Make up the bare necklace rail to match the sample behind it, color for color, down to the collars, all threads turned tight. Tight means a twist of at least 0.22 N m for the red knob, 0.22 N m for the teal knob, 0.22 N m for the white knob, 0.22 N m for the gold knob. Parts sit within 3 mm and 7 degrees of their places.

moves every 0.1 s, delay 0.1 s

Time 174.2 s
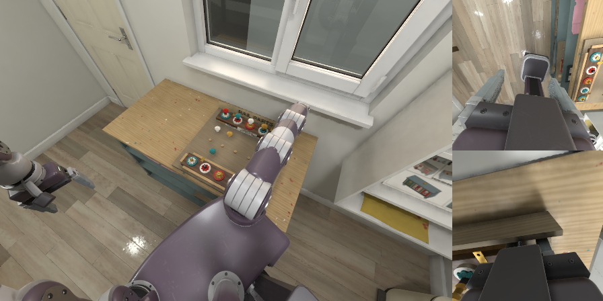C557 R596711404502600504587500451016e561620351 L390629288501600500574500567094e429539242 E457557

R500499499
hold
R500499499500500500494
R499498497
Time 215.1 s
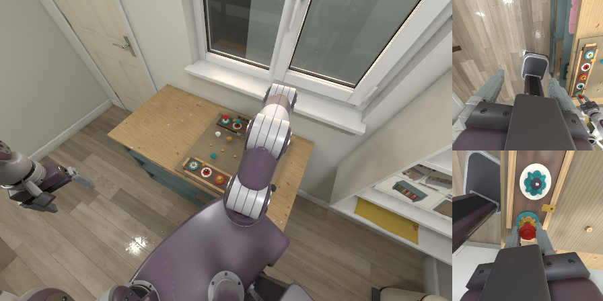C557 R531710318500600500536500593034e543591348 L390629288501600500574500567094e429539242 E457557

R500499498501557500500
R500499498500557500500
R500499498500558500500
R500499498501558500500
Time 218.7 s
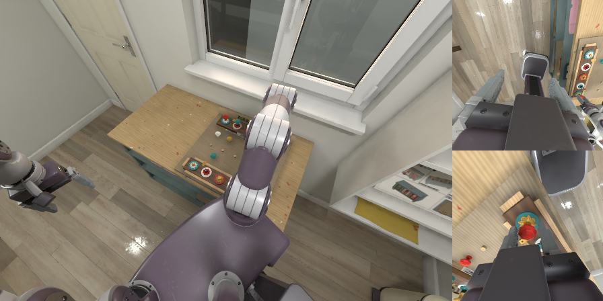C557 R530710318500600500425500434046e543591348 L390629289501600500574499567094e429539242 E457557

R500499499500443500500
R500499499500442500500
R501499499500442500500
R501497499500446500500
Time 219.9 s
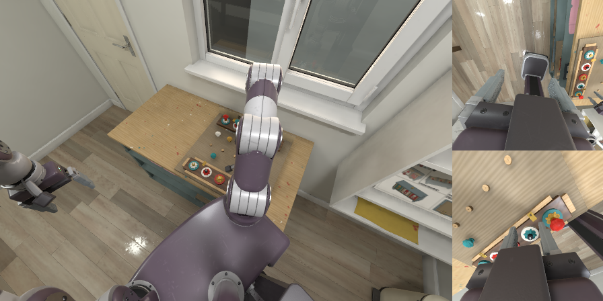C557 R525701341500600500553500416046e525574348 L391629289501600500574500567094e430539242 E457557

R487499551500490501500
R487499551501490501500
R487499552501490500500
R487499551501490500500
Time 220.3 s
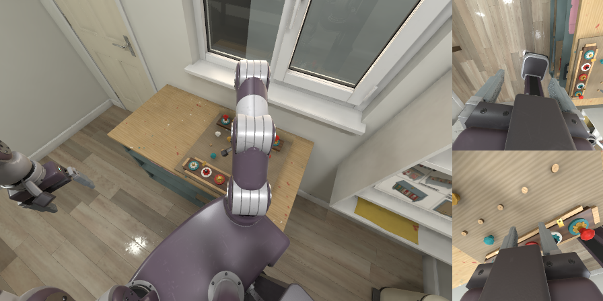C557 R520701363500600500565500424046e519574351 L391629289501600500574499567094e430539242 E457557

R486499550501490501500
R486499551501490501500
R486499550501490500500
R486499550501491500500
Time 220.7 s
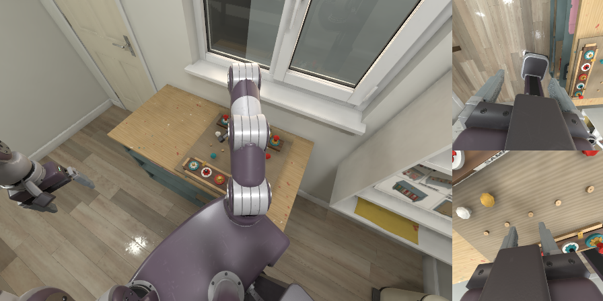C557 R514701385500600500576499435046e514580356 L391629288501600500574499567094e430539241 E457557

R487500550501491501500
R487503548501490501500
R491516534501491500500
R495528519501492500500
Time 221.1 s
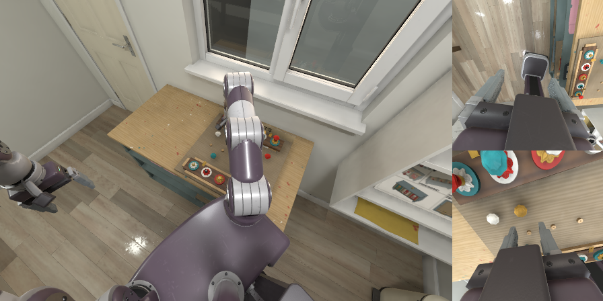C557 R510704404500600499584499446046e512592361 L391629288501600500574499567094e430539241 E457557

R498527507501494501500
R499519502501496501500
R500509499501498500500
hold
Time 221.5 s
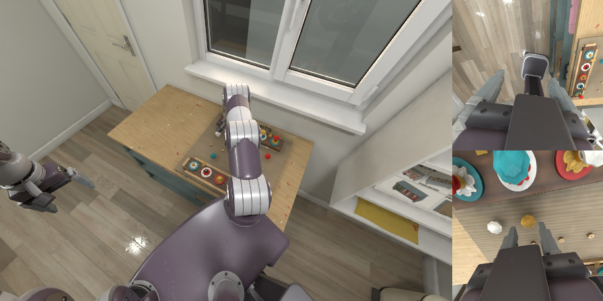C557 R509713406500600499587500451046e511601363 L391629288501600500574499567094e430539241 E457557

hold
R500499499
hold
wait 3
R502509500
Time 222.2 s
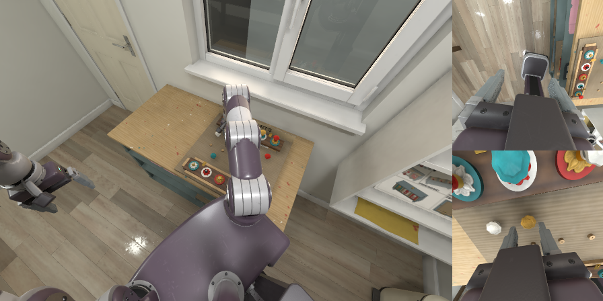C557 R509713406500600500587500451046e511601363 L391629288501600500574500567094e430539241 E457557

R504518501
R504520501
R502514500
R500507499
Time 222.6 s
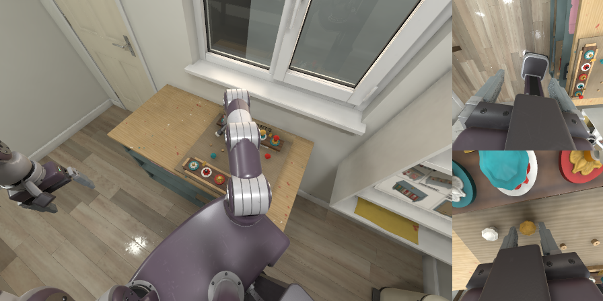C557 R510720407500600499587500451046e512608364 L391629288501600500574499567094e430539241 E457557

hold
R500499499
hold
R500499499500500500482
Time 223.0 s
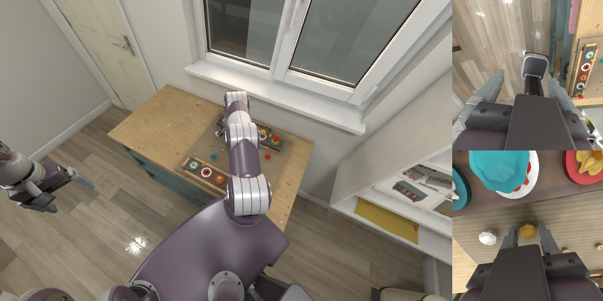C557 R510721407500600500587500451046e512609364 L391629288501600500574499567094e430539241 E457557

hold
R500499498
hold
R500497498501500500492
R501488496
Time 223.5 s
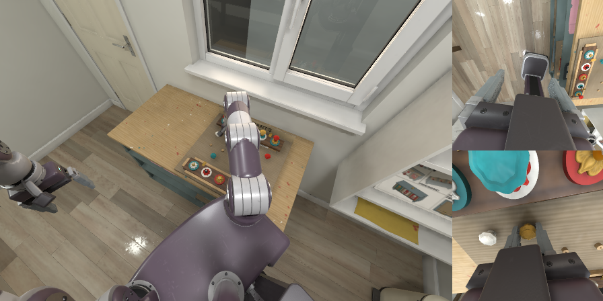C557 R510721407500600500587500451034e512609364 L391629288501600500574499567094e430539241 E457557

R501476491500500500500
R503469478
R505468464
R507474453
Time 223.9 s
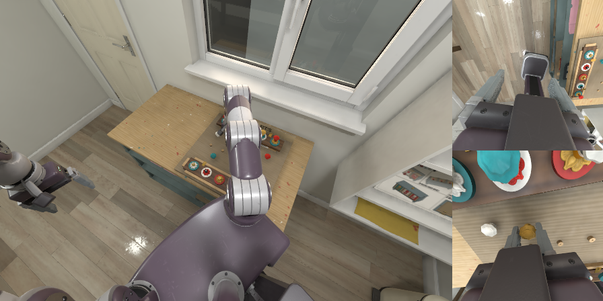C557 R511712401500600501587501451034e513594360 L391629288501600500574500567094e430539241 E457557

R507483448
R507491446
R507496445
R508498445
